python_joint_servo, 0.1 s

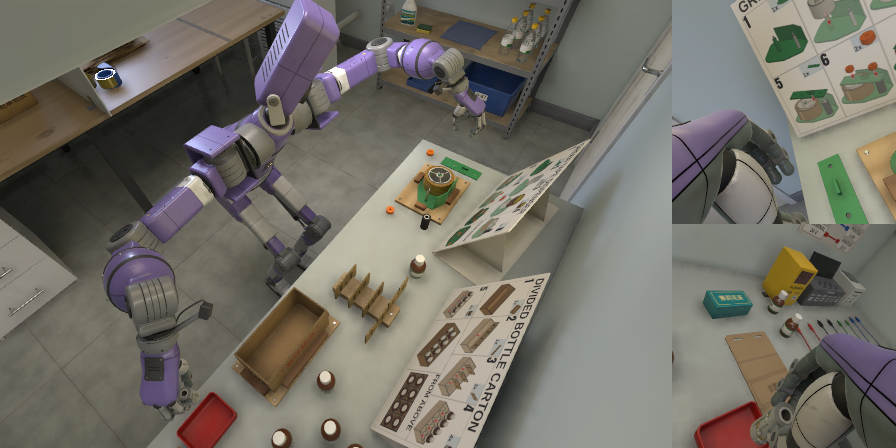R joints 137 87 -71 81 59 -92 40, 454 -641 190, 0 0 -100, 57 -82 0, 17, tips 15 32 123, 23 63 125, 6 64 125, -10 43 56. L joints 150 82 -96 100 79 -73 29, 540 434 142, 0 0 -100, -99 -17 0, 36, tips 15 -21 124, 24 -73 125, 7 -73 125, -10 -40 66. Torso joints 260. Base. Camera 794 -569 935, -38 46 -81, 80 60 -3
right.servo_j([2.398, 1.519, -1.242, 1.413, 1.025, -1.613, 0.700])
right.gripper.move(0.017)
right.move_thumb(0.015, 0.032, 0.123)
right.move_index(0.023, 0.063, 0.125)
right.move_middle(0.006, 0.064, 0.125)
right.move_ring(-0.010, 0.043, 0.056)
left.servo_j([2.614, 1.423, -1.679, 1.753, 1.372, -1.280, 0.515])
left.gripper.move(0.036)
left.move_thumb(0.015, -0.021, 0.124)
left.move_index(0.024, -0.073, 0.125)
left.move_middle(0.007, -0.073, 0.125)
left.move_ring(-0.010, -0.040, 0.066)
torso.move(0.260)
base.move(0.000, 0.000, 0.000)

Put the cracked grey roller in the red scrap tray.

right.servo_j([2.332, 1.540, -1.273, 1.404, 1.044, -1.516, 0.722])
right.gripper.move(0.002)
right.move_thumb(0.017, 0.046, 0.119)
right.move_index(0.022, 0.056, 0.123)
right.move_middle(0.006, 0.056, 0.122)
